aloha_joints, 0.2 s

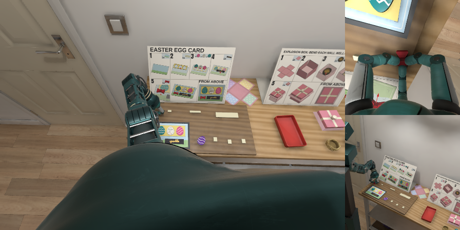R joints 0 42 34 -32 -101 -53, 539 -59 13, 0 0 -100, 59 81 0, 13, tips 0 -16 136, 13 7 137, -12 7 136. Torso joints 737. Base. Camera 91 -21 812, 44 -15 -88, -32 -95 0
[0.005, 0.733, 0.596, -0.555, -1.754, -0.925, 0.09, 0.000, -0.016, 0.136, 0.013, 0.007, 0.137, -0.012, 0.007, 0.136, 0.737, 0.000, 0.000, 0.000]

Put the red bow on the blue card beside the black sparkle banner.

[0.006, 0.732, 0.598, -0.556, -1.755, -0.925, 0.00, 0.000, -0.013, 0.134, 0.009, 0.005, 0.134, -0.010, 0.006, 0.134, 0.737, 0.000, 0.000, 0.000]
